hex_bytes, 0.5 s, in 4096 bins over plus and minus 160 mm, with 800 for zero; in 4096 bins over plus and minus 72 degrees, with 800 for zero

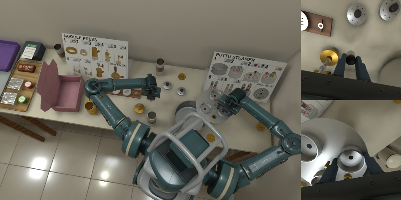R 408 1193 421, 0 100 0, 78 0 -62, 63. L -1 1295 541, 1 100 -1, 99 -1 -16, 24. Base. Camera 1395, 0 93 38, 100 0 0

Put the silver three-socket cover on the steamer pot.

47B3B2931801802821856800800800800800800FFF800800800
